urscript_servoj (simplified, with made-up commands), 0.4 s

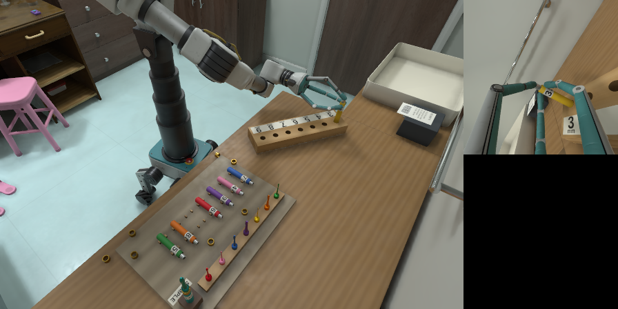R joints 62 -2 -124 67 -13 -95 -50, 704 77 131, 97 -23 -3, -3 1 -100, 18, tips 0 -17 200, 13 7 201, -13 7 201. Torso joints 395. Base. Camera 724 -790 724, -31 60 -74, 89 45 -1
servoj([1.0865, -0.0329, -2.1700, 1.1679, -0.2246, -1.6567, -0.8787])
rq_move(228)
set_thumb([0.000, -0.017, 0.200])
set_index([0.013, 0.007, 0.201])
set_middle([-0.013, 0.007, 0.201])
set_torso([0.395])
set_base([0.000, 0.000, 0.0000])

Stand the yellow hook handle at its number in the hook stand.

servoj([1.0417, -0.0582, -2.1906, 1.0786, -0.2343, -1.6197, -0.8432])
rq_move(249)
set_thumb([0.000, -0.013, 0.199])
set_index([0.001, 0.003, 0.197])
set_middle([-0.001, 0.004, 0.197])
set_base([0.000, 0.000, 0.0001])
